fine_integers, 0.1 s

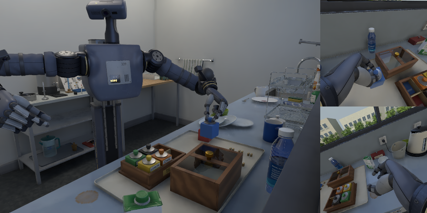R 498 -372 248, 17 80 -57, 98 -21 0, 18, tips 15 24 124, 15 70 126, 6 43 74, -10 40 66, -21 39 60. L 545 202 165, 15 -57 -81, -97 -26 0, 4, tips 15 -33 124, 16 -60 125, 6 -44 65, -10 -41 58, -21 -41 52. Base. Camera 1123 -412 431, -81 53 -26, 54 84 0
49820,-37220,24818,-18404,-14877,-9605,1798,1506,2365,12439,1486,6990,12590,619,4337,7413,-983,4030,6622,-2102,3883,5972,54454,20246,16540,21225,-16305,6933,419,1518,-3308,12390,1561,-6050,12500,634,-4405,6466,-959,-4113,5755,-2123,-4078,5212,0,0,0

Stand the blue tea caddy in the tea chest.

49825,-37236,24804,-18402,-14876,-9603,1723,1493,2377,12439,1473,6943,12583,619,4343,7356,-992,3987,6551,-2071,3875,5977,54194,17765,17418,18656,-18546,6167,0,1722,-4835,11890,1831,-4494,11946,632,-4503,6315,-1059,-4209,5662,-2072,-4071,5206,0,0,5
